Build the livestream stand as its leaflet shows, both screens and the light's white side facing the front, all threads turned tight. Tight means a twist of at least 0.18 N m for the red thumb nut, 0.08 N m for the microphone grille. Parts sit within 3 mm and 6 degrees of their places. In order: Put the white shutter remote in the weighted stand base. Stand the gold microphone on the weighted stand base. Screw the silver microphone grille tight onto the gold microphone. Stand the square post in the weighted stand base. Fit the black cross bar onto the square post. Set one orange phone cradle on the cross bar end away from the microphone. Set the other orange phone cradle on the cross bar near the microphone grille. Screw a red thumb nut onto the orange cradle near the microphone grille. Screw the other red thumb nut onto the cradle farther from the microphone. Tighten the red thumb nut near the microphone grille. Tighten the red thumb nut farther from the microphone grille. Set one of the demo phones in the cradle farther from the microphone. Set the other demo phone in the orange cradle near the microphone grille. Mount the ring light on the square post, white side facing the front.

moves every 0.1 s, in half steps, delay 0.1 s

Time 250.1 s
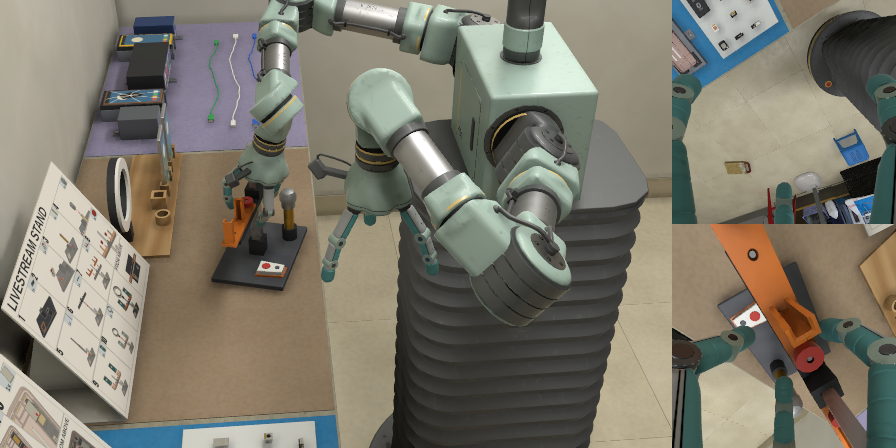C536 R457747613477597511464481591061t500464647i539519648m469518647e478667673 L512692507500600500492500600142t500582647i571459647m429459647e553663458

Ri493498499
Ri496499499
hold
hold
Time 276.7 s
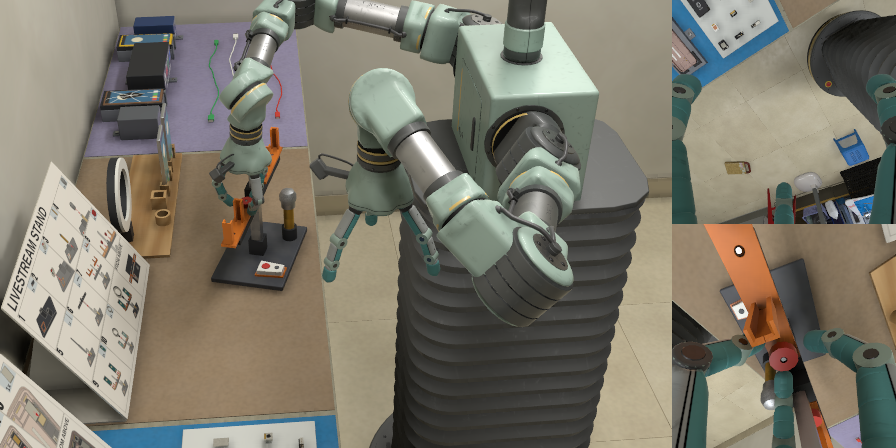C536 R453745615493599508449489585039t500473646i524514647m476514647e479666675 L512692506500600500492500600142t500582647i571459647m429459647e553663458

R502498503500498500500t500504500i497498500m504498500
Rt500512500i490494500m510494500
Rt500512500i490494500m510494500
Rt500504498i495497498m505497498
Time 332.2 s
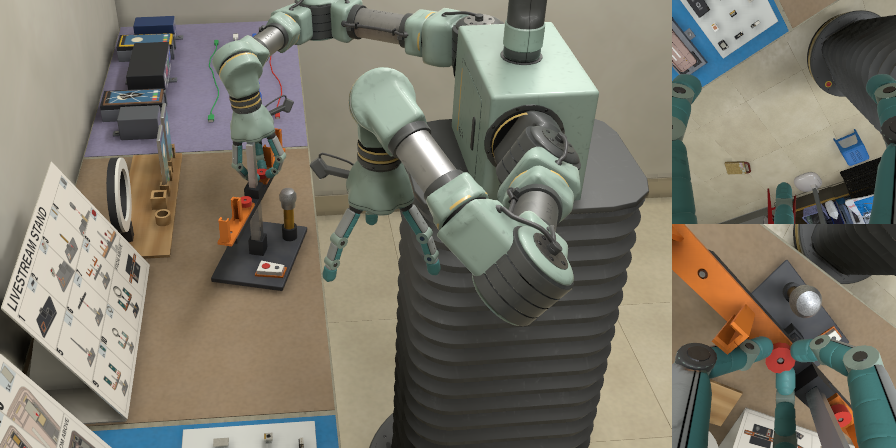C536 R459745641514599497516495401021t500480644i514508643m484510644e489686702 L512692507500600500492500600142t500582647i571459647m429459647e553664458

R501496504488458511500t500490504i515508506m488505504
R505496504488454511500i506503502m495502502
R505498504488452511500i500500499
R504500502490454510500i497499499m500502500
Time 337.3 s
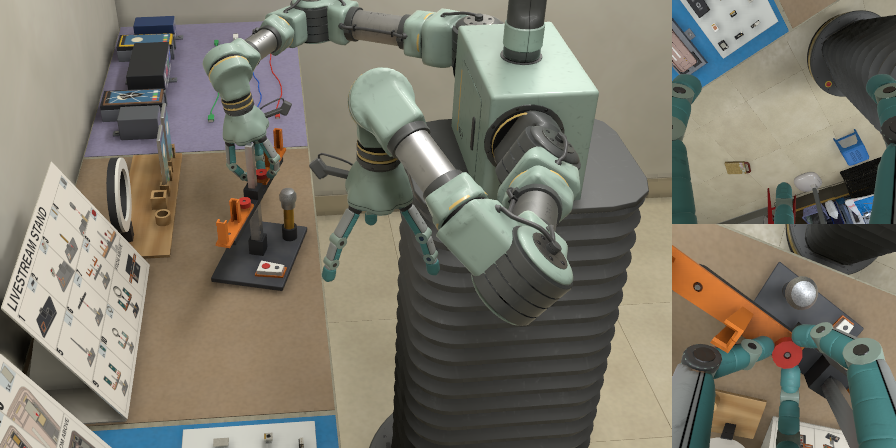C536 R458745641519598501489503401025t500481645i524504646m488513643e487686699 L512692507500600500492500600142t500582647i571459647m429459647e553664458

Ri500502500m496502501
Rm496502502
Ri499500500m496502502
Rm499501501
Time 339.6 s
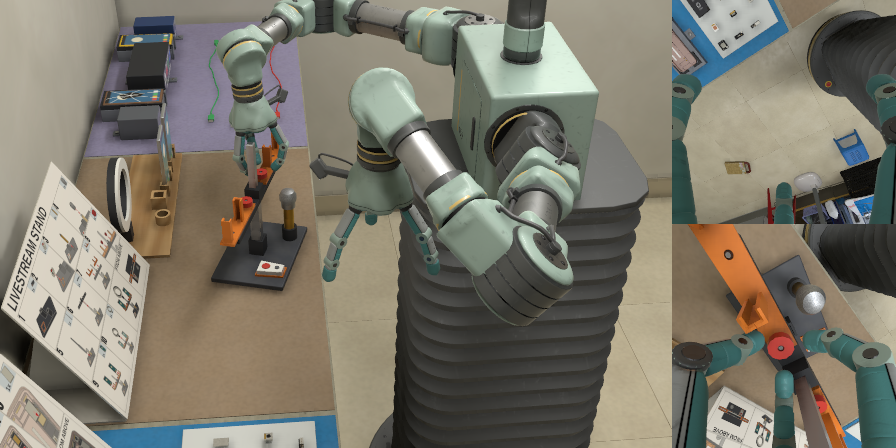C536 R459740641510599494536491407039t500472647i524513646m477514646e491683705 L512692507500600500492500600142t500582647i571459647m429459647e553664458

hold
R501486502
R503468500
R501448502500496500500
R500440500498488501500
R496442501500476503500
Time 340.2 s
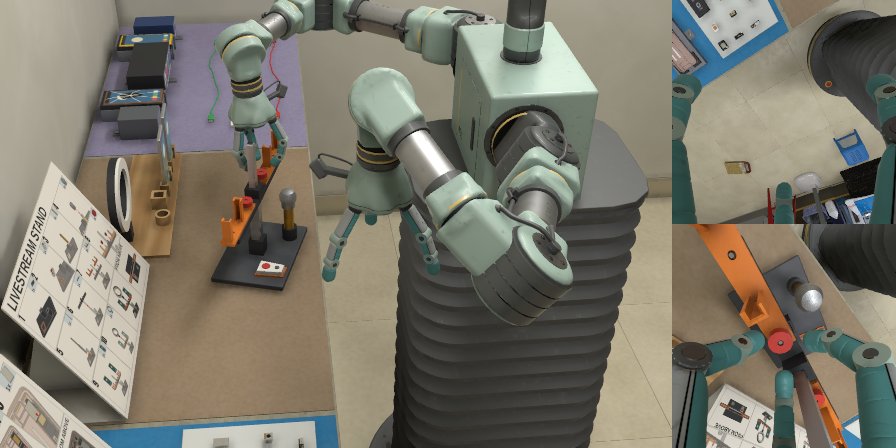C536 R459735641510599494537491408039t500472647i524513646m477514646e491679704 L512692507500600500492500600142t500582647i571459647m429459647e553664458

R488450501498464504500
R480460502497456507500
R472468502497452507500
R468474503497452507500
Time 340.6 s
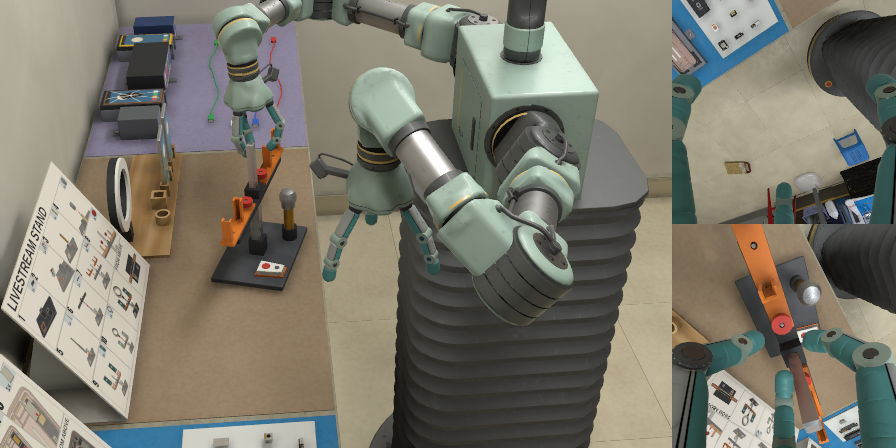C536 R456728641509599495555491417039t500472647i524513646m477514646e490673703 L512692507500600500492500600142t500582647i571459647m429459647e553664458

R465478503499452506500
R462482502499450506500
R460486502499450506500
R460488502499450506500
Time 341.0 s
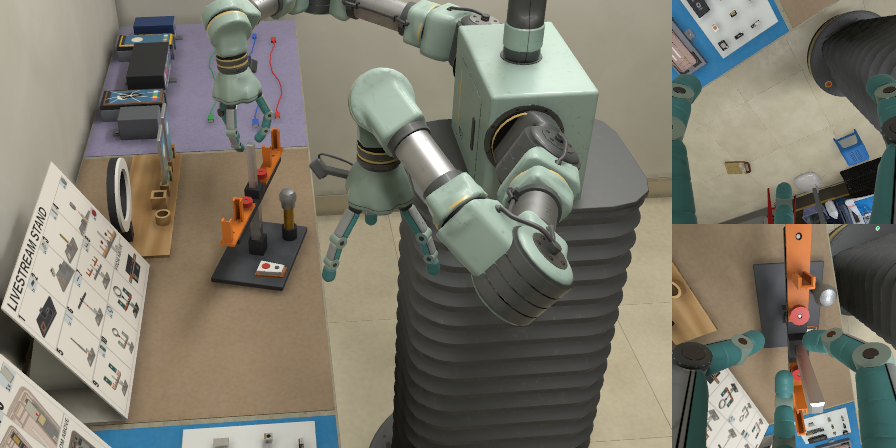C536 R450724641507600496576492436039t500472647i524513646m477514646e488669700 L512692507500600500492500600142t500582647i571459647m429459647e553664458

R461490503499450506500
R460490502499450506500
R461492503499450506500
R460492502499450506500
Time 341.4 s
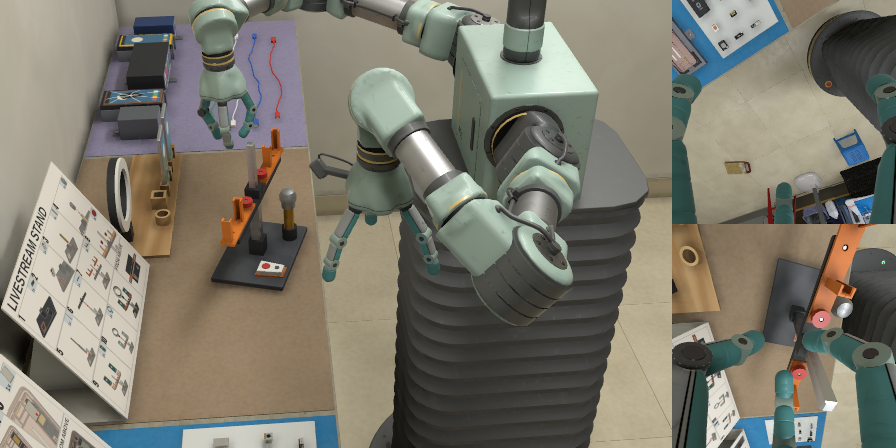C536 R443723641505600497591494459039t500472647i524513646m477514646e487667696 L512692507500600500492500600142t500582647i571459647m429459647e553664458

R458492500499450506500
R459490497501450504500
R463488492501450504500
R470486485501450504500
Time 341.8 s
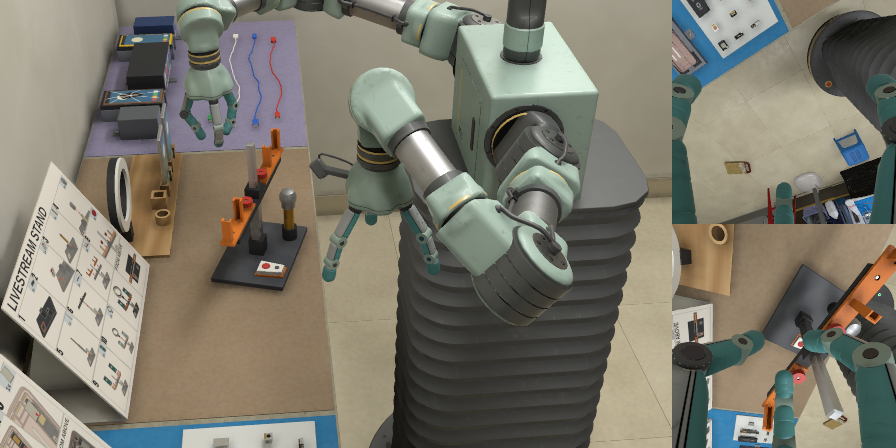C536 R436722641503600498599496487039t500472647i524513646m477514646e485664691 L512692507500600500492500600142t500582647i571459647m429459647e553664458

R478482476501450504500
R492482471501450504500
R507482468501450504500
R518484467501450504500
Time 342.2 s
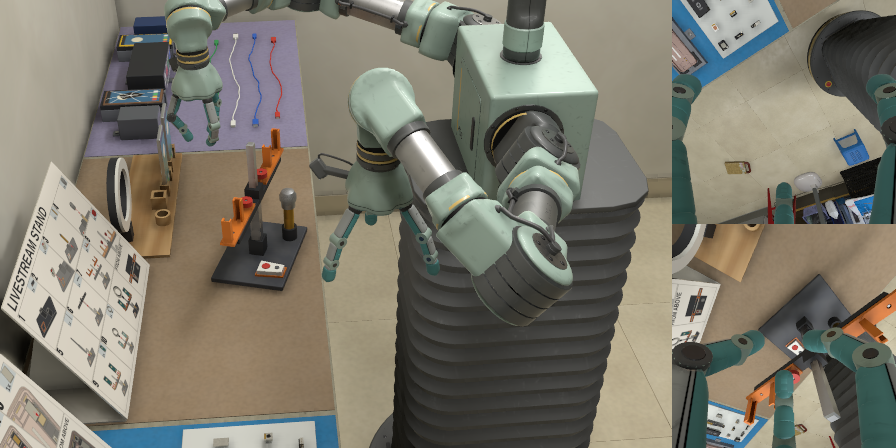C536 R432720637502600499599498515039t500472647i524513646m477514646e483662686 L512692507500600500492500600142t500582647i571459647m429459647e553664458

R526484467501450504500
R530484469502452503500
R531486471502452503500
R534488471502450503500
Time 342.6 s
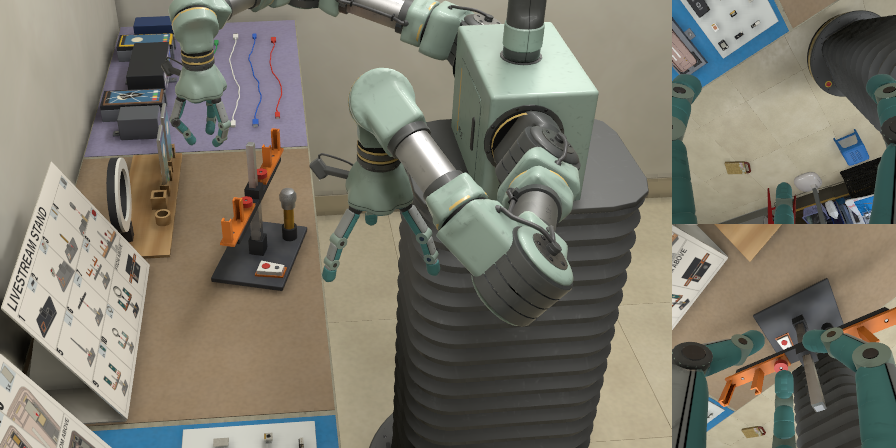C536 R436718631499600501591500542039t500472647i524513646m477514646e483659684 L512692507500600500492500600142t500582647i571459647m429459647e553664458

R535490473502450503500
R535490473502450503500
R535492473502450503500
R535496473503450500500
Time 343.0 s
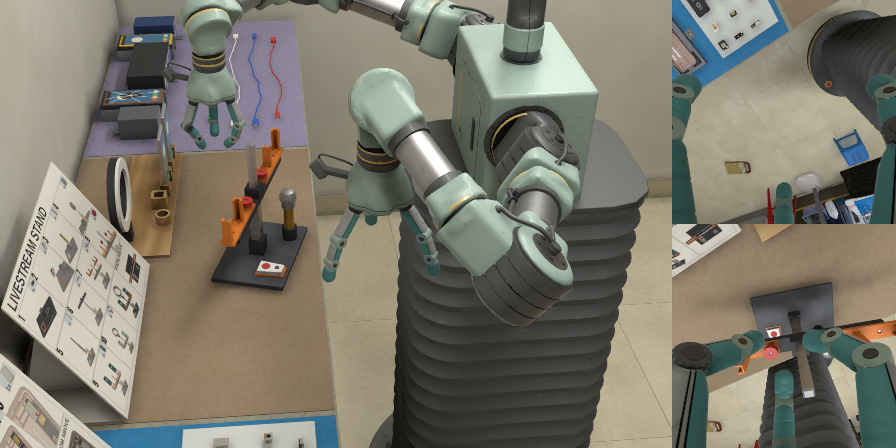C536 R441716627497600502575501566039t500472647i524513646m477514646e484657684 L512692506500600500492500600142t500582647i571459647m429459647e553664458

R536500475503450500500
R536506475504450502500
R534510476504452502500
R533516477504452502500
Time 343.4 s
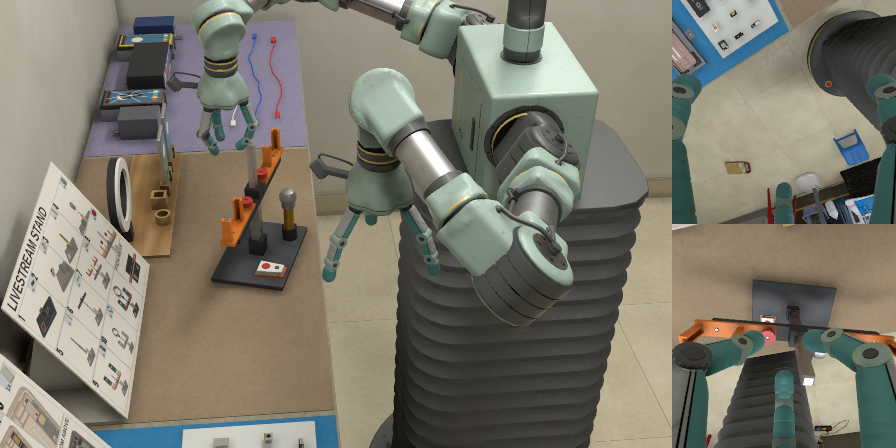C536 R446717622496600503553500585039t500472647i524513646m477514646e484656682 L512692506500600500492500600142t500582647i571459647m429459647e553664458

R529520479504452502500
R526526481504450502500
R523530484504450502500
R520534486506450501500
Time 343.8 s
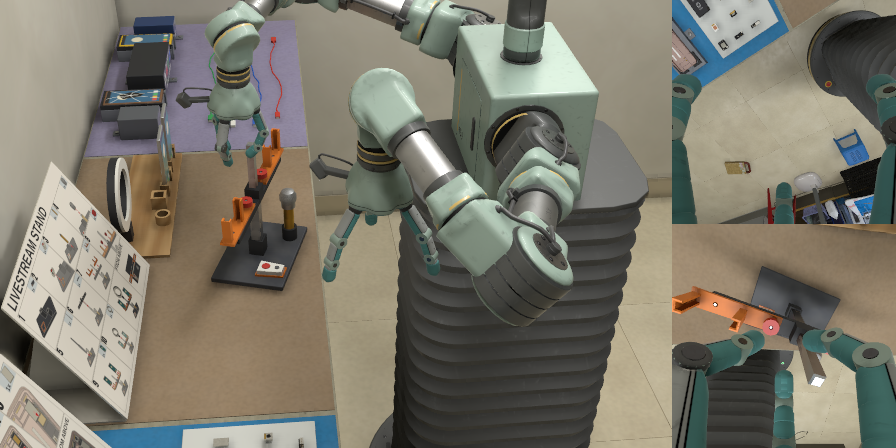C536 R451720618494600504528498596039t500472647i524513646m477514646e483657681 L512692506500600500492500600142t500582647i571459647m429459647e553664458

R516538488504450499500
R513540494504450499500
R510540497506450501500
R509540499506452501500
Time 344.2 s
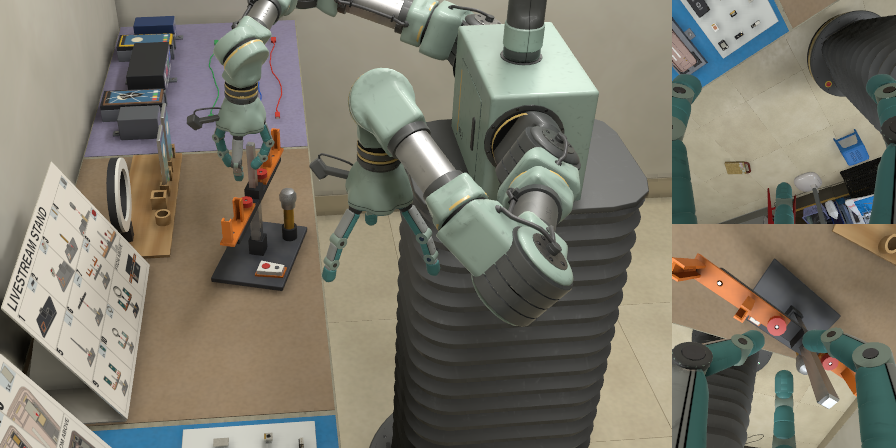C536 R453727616492600505500495600039t500472647i524513646m477514646e482659679 L512692506500600500492500600142t500582647i571459647m429459647e553663458

R507540500506452501500
R504542499506454501500
R503544500506460501500
R503536500503470500500
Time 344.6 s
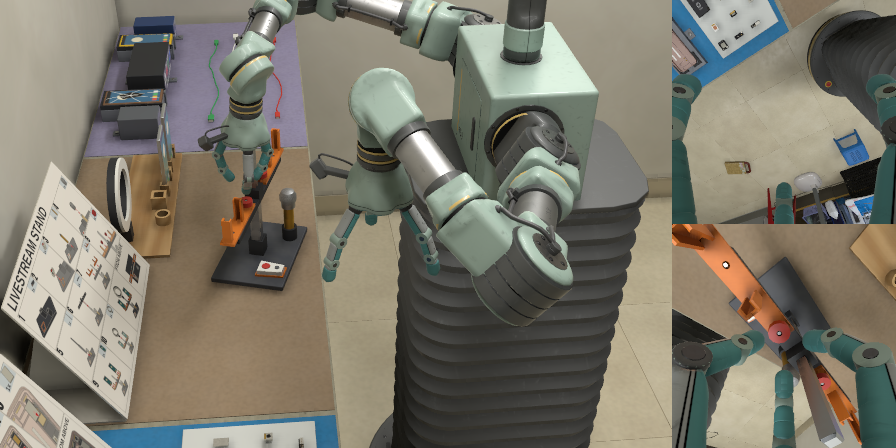C536 R454734616490599506473492596039t500472647i524513646m477514646e481662678 L512692507500600500492500600142t500582647i571459647m429459647e553663458

R504524502
hold
hold
hold
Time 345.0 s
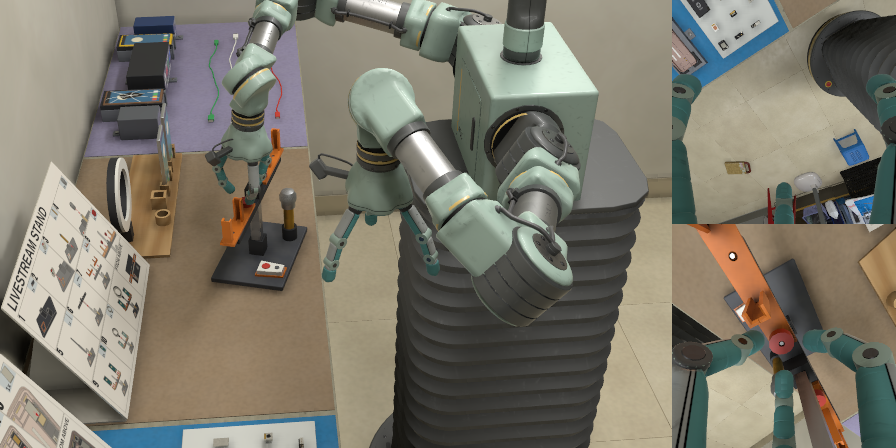C536 R454738616490599506463491593039t500472647i524513646m477514646e480663678 L512692506500600500492500600142t500582647i571459647m429459647e553663458

hold
R501506502t500501500i499500500
R501516502
R501524502502498499500
R501526502502494499500
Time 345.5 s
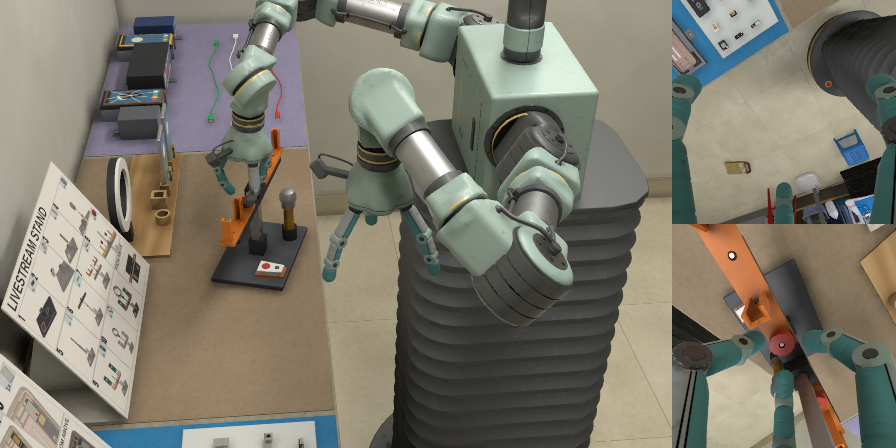C536 R454740616490599506464491593038t500473647i523513646m477514646e480665678 L512692506500600500492500600142t500582647i571459647m429459647e553663458

R501522502503488498500
R501518502505482497500
R501510502505476494500
R501506502505474494500
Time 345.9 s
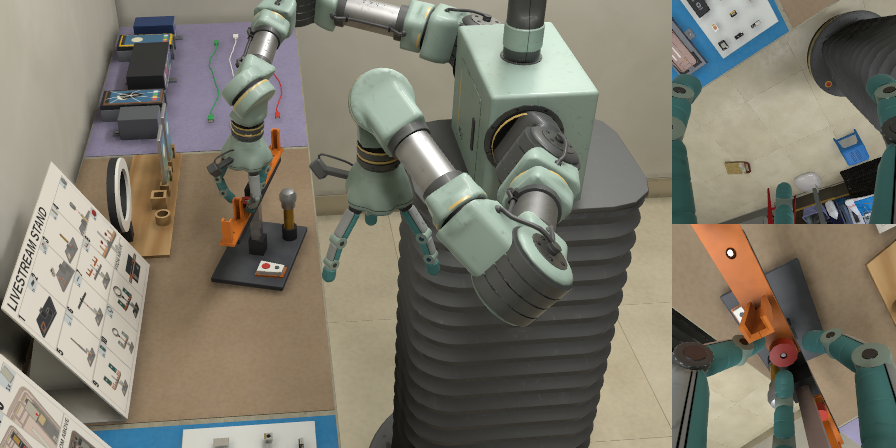C536 R454744616491599507457490590038t500473647i523513646m477514646e479666676 L512692506500600500492500600142t500582647i571459647m429459647e553663458

R501502502504480495500
hold
hold
Rt500504500i497498500m503498500
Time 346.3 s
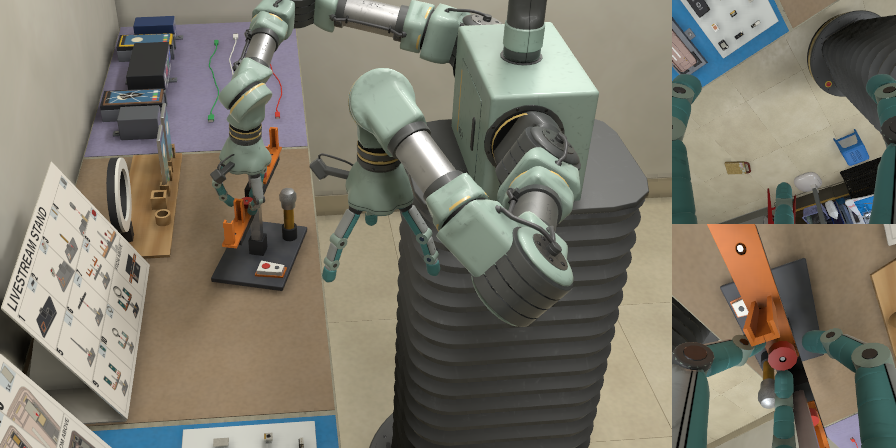C536 R453744615493599508448489584038t500474647i523513646m476513646e479666675 L512692506500600500492500600142t500582647i571459647m429459647e553663458

Rt500511500i490494500m510494500
hold
Rt500505498i493496497m507496497
Rt500510494i487493492m514492492
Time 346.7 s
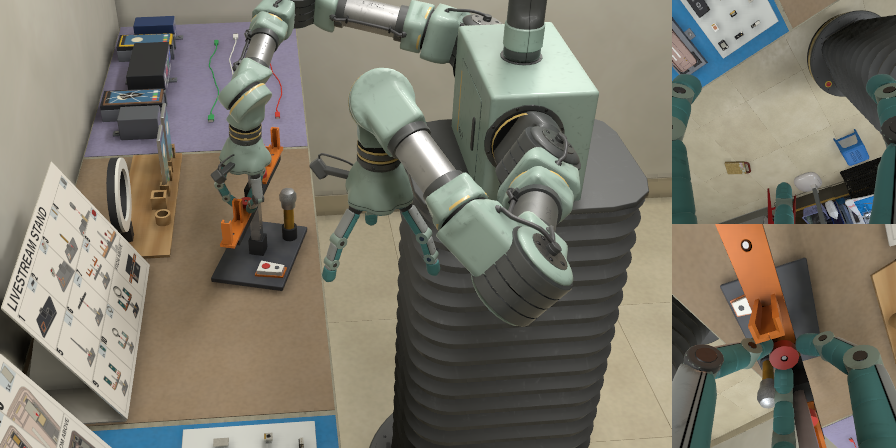C536 R453744615493599508447489584022t500482647i516509647m483510647e479666675 L512692506500600500492500600142t500582647i571459647m429459647e553663458

Rt500518490i478488485m522487485
Rt500519490i477488485m524487484
Rt500517491i478488486
Ri479488486
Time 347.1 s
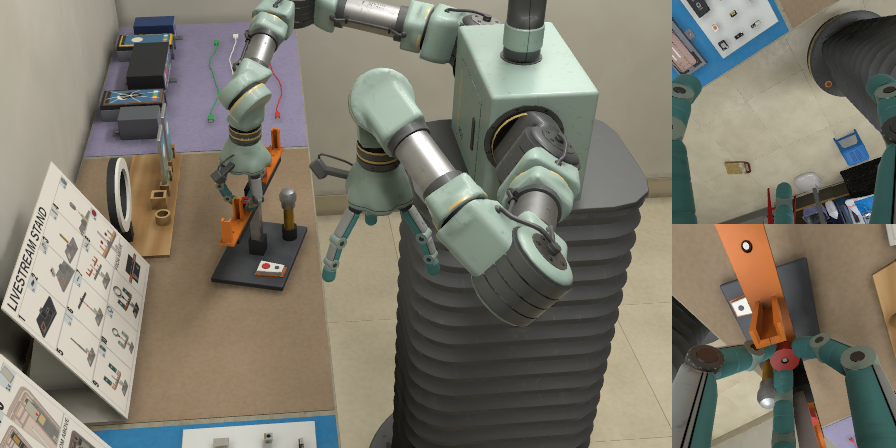C536 R453745616493599508448489584019t500484645i515508645m484509646e479666675 L512692506500600500492500600142t500582647i571459647m429459647e553663458

R502498503498512504500
R502498503495524506500
R504498502491534509500
R505498504491536509500
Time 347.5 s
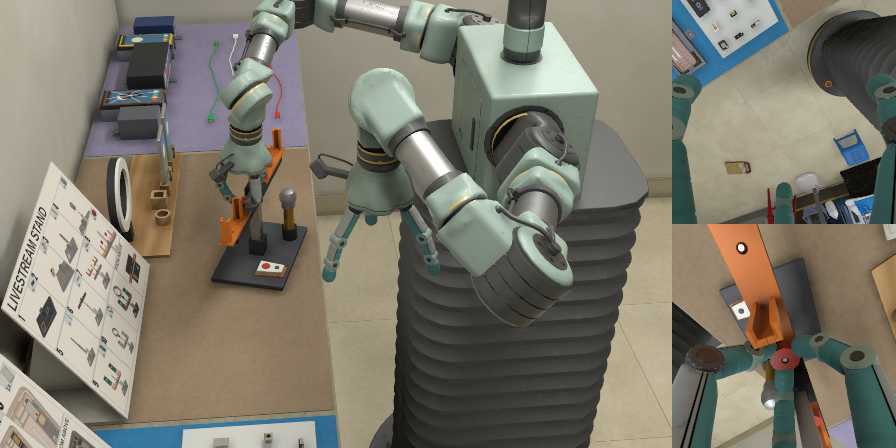C536 R453745616491599507457490590018t500484645i515507645m485510645e479667677 L512692506500600500492500600142t500582647i571459647m429459647e553663458

R505500504490538510500t500514493i480492489m519487488
R505500504490538510500t500510495i484496492m514489491
R507500503490538510500t500511495i481496491m514487491
R508500504490538510500t500513493i477495488m515485489
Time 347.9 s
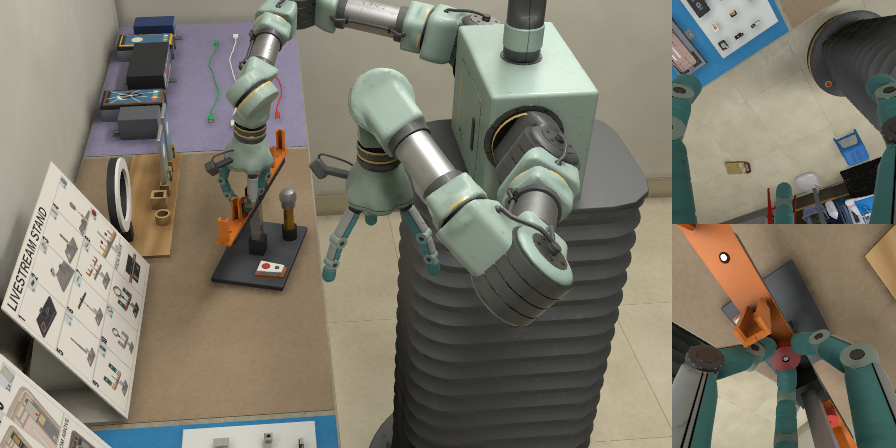C536 R454745616487599504477493597019t500484645i518505645m487512645e480669680 L512692506500600500492500600142t500582647i571459647m429459647e553663458

R508498504489540508500t500515492i474494486m517482488
R506498505489540508500t500516491i472495484m517481486
R505498504487540506500i471497484m515480487
R505498504487538506500i470498484m514478487
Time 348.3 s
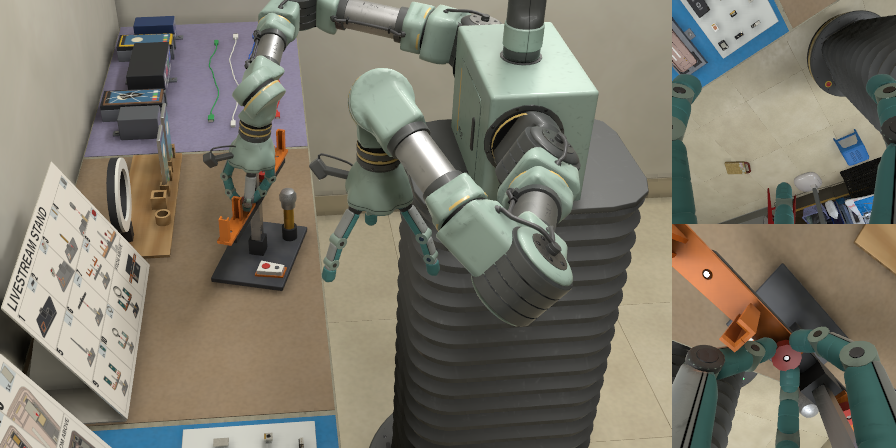C536 R454745616484599501499499600019t500485644i519503645m489514644e480671682 L512692506500600500492500600142t500582647i571459647m429459647e553663458

R507498503490528507500
R505500504493516505500i469501484m513475486
R504500502t501515492i468502484m511473486
Rt501515492i467503484m510472487
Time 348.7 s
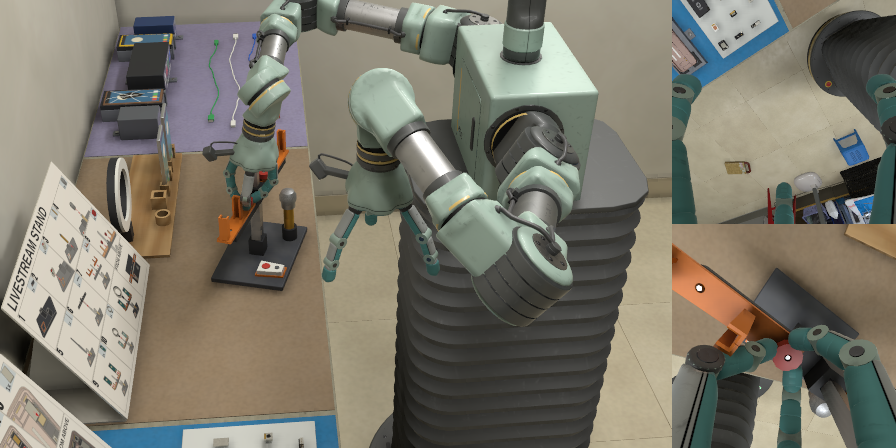C536 R454745616481598500510502600019t500485644i520502645m491514643e481672684 L512692506500600500492500600142t500582647i571459647m429459647e553664458

R504498502t501515492i466504483
Rt501515492i466505483m509471487
Rt501515492i465506483m509470487
Rt501515492m508469487
Rt501508496i481500492m507485494
Rt500501500i500499500m501500500
Rt500499500i501501500m499501500
Rt500497500i501502500m497501500
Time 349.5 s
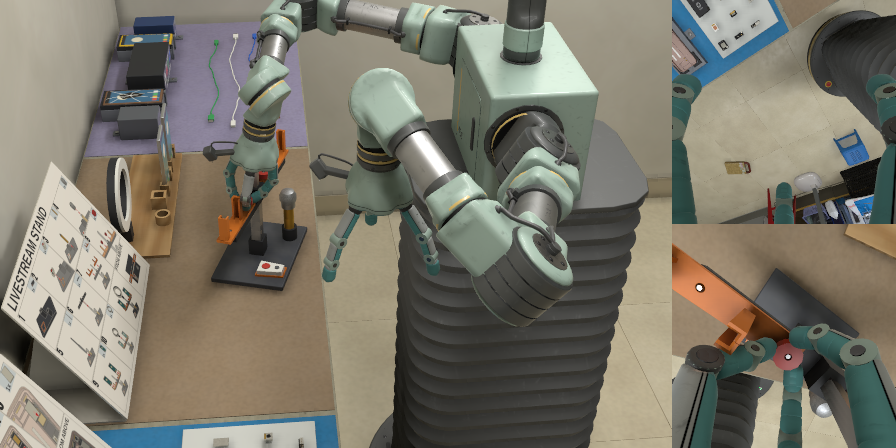C536 R455745616481598499510503599023t500484645i523501646m491516643e481672684 L512692506500600500492500600142t500582647i571459647m429459647e553663458

Rt500496499i501503499m495501500
Rt500496500i501503500
Ri501503500m496501501
Rt500498500i500503500m496501501
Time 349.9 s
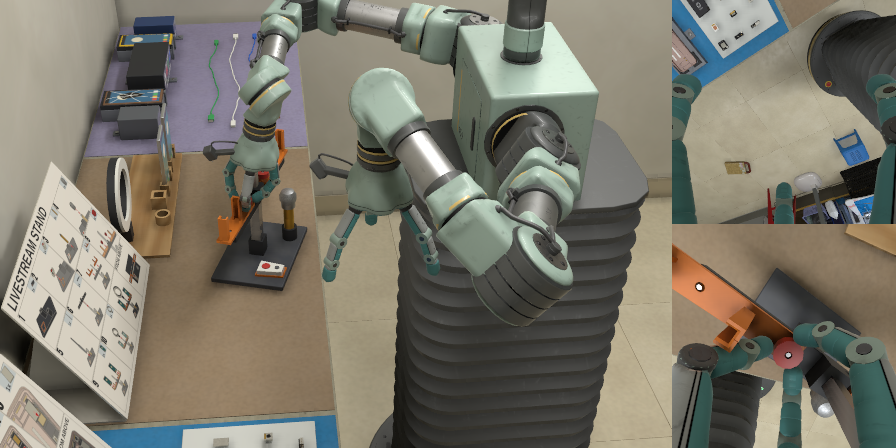C536 R454745616481598499511503599029t500480644i525504646m488516643e481672684 L512692507500600500492500600142t500582647i571459647m429459647e553663458

Rm496501501
Ri499500500m499500500
Rt500498501i499503500m497498501
Rt500496502i499505501m495497502
Rt500497502
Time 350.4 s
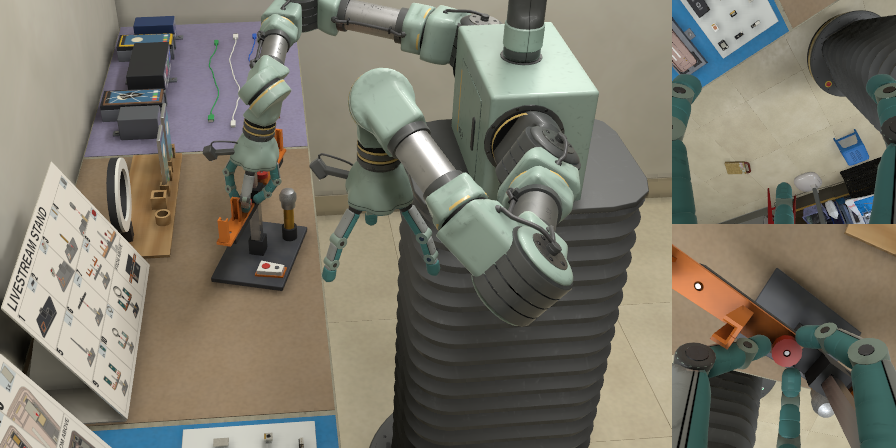C536 R455745616481598499511503599031t500478645i524507646m483516644e481672684 L512692506500600500492500600142t500582647i571459647m429459647e553663458

Rt500498501i499504500m496499501
R502498503500498500500t500498501i500503501m497500501
R501496502503488498500t500498501m497500501
R498494501509476496500t500497501
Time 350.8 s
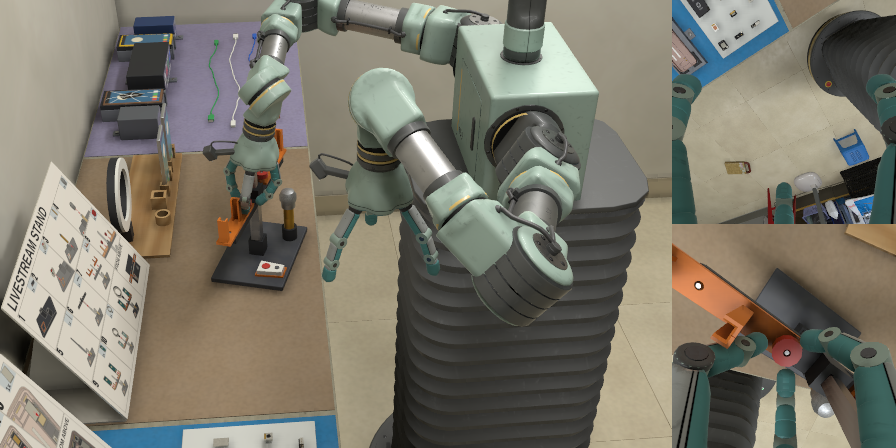C536 R455745616481598499510503599036t500475646i523512646m479514646e481672684 L512692506500600500492500600142t500582647i571459647m429459647e553664458

R497494500513466494500i500501500
R497496500513462494500t500498500m499500500
R497496500511460492500
R498498501511462492500
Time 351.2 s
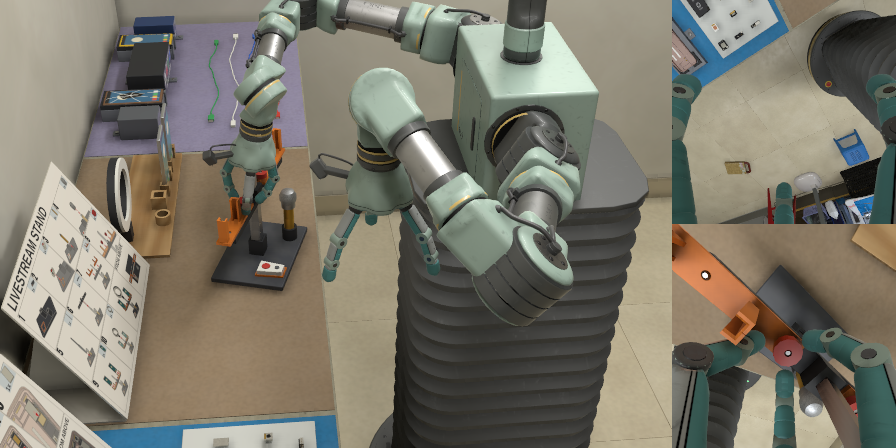C536 R454744616484599502492497600039t500472647i524513647m477514646e480669681 L512692506500600500492500600142t500582647i571459647m429459647e553664458

R500498503508474494500
hold
Rt500501500
R504498502500498500500
